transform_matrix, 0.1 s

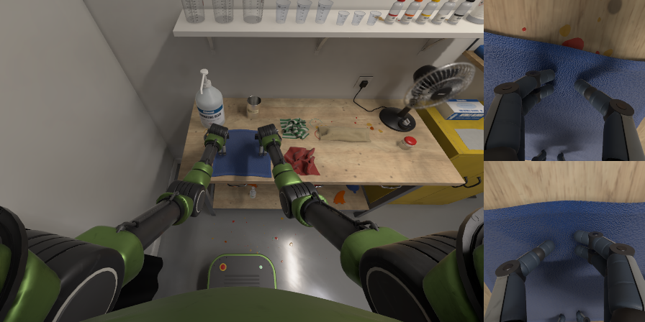R 704 -112 921, 0 0 -100, -100 0 0, 27, tips 0 -23 146, 12 21 146, -12 22 146. L 708 108 921, 0 0 -100, 100 4 0, 27, tips 0 23 145, 12 -22 146, -12 -22 146. Base. Head 0 58. Camera 105 0 1770, 53 0 -85, 0 -100 0
right matrix: -0.001 -1.000 -0.004 0.704 -1.000 0.001 0.000 -0.112 0.000 0.004 -1.000 0.921; gripper: 0.027; thumb: 0.000 -0.023 0.146; index: 0.012 0.021 0.146; middle: -0.012 0.022 0.146
left matrix: -0.038 0.999 0.002 0.708 0.999 0.038 0.002 0.108 0.002 0.002 -1.000 0.921; gripper: 0.027; thumb: 0.000 0.023 0.145; index: 0.012 -0.022 0.146; middle: -0.012 -0.022 0.146
base: 0.000 0.000 0.000
head: 0.001 1.013

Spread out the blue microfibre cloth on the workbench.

right matrix: -0.001 -1.000 -0.003 0.704 -1.000 0.001 0.000 -0.112 0.000 0.003 -1.000 0.917; thumb: 0.000 -0.023 0.145; index: 0.012 0.022 0.146
left matrix: -0.037 0.999 0.004 0.708 0.999 0.037 0.002 0.108 0.002 0.004 -1.000 0.917; gripper: 0.028
